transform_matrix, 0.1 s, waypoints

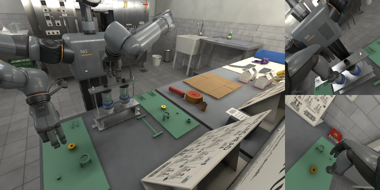R 467 -275 130, 1 0 -100, 100 0 1, 42, tips 17 18 124, 26 76 125, 6 76 125, -13 40 67. L 354 5 261, -1 2 -100, 100 1 -1, 44, tips 17 -17 124, 26 -77 124, 6 -77 125, -13 -40 66. Base. Camera 891 -209 527, -68 49 -55, 56 83 4
right matrix: -0.004 1.000 0.010 0.467 1.000 0.004 -0.001 -0.275 -0.001 0.010 -1.000 0.130; gripper: 0.042; thumb: 0.017 0.018 0.124; index: 0.026 0.076 0.125; middle: 0.006 0.076 0.125; ring: -0.013 0.040 0.067
left matrix: -0.009 1.000 -0.006 0.354 1.000 0.009 0.021 0.005 0.022 -0.006 -1.000 0.261; gripper: 0.044; thumb: 0.017 -0.017 0.124; index: 0.026 -0.077 0.124; middle: 0.006 -0.077 0.125; ring: -0.013 -0.040 0.066
base: 0.000 0.000 0.000

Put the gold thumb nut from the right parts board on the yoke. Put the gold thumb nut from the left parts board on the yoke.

right matrix: -0.002 1.000 0.008 0.467 1.000 0.002 0.002 -0.275 0.002 0.008 -1.000 0.130; gripper: 0.041; index: 0.026 0.075 0.125
left matrix: -0.255 0.967 -0.005 0.361 0.967 0.255 0.009 0.053 0.010 -0.002 -1.000 0.277; index: 0.026 -0.077 0.125; ring: -0.013 -0.041 0.065
